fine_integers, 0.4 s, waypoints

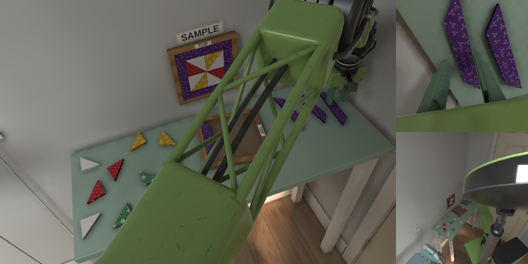R 1067 -330 27, 0 0 -100, -45 89 0, 38. Base. Camera 244 -181 759, 62 27 -74, 27 -96 -12
106655,-32953,2735,7278,-30551,28,3793,0,0,0

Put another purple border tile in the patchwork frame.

106712,-32487,820,7414,-30531,44,3793,-12,-5,-2
